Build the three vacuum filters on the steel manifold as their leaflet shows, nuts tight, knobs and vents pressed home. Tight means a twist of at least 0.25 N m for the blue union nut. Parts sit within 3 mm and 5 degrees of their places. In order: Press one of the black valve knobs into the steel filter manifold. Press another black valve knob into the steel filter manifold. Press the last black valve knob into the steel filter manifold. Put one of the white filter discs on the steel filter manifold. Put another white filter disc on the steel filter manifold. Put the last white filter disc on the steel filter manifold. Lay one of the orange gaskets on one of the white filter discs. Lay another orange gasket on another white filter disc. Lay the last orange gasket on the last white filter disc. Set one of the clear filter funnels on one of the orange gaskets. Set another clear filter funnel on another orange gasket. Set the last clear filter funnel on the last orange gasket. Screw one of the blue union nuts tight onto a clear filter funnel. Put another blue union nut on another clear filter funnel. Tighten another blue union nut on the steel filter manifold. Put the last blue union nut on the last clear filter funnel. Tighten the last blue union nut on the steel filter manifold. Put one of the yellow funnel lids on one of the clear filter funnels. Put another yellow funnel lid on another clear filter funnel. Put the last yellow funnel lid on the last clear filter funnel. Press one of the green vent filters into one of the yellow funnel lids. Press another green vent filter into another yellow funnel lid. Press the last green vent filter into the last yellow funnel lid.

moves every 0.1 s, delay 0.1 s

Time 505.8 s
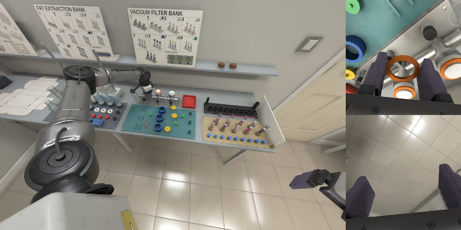C555 R583579246500600500555500417094e599547168 L462652409500600500449500586046e413576354 E555554

L552499515
L553499515
L552500515
L550501514
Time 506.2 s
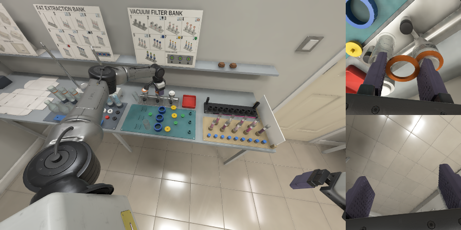C555 R583579246500600500556500417094e599546168 L484651415500600500449500586046e435580358 E555554

L549500514
L538501510
L521503506
L506504503
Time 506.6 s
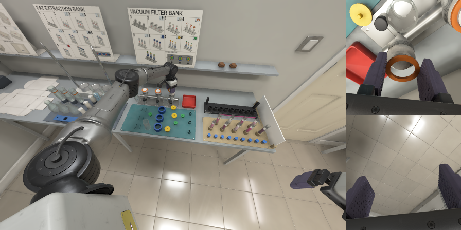C555 R583579246500600500555500417094e599546168 L502651420500600500449500586046e455584357 E555554

hold
hold
L500500500
hold
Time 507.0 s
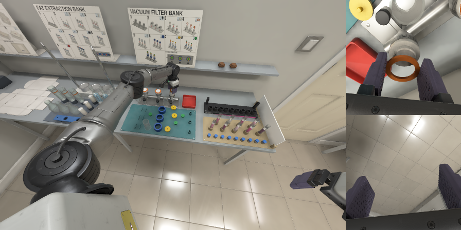C555 R583579246500600500556500417094e599546168 L503652420500600500449500586046e456584357 E555554

L497501499
L494503497
L493505497
L495506498
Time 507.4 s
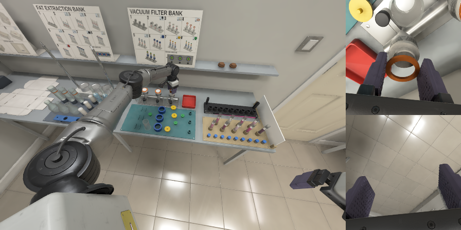C555 R583579246500600500555500417094e599546168 L501653420500600500449500586046e453584357 E555554

L498507499
L500507500
L500507500
L500507500
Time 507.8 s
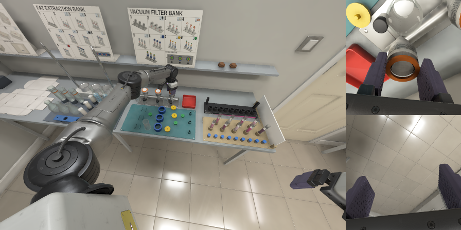C555 R583579246500600500555500417094e599546168 L500656419500600500449500586046e454586357 E555554

L500505500
hold
hold
L500501500500500499511
hold
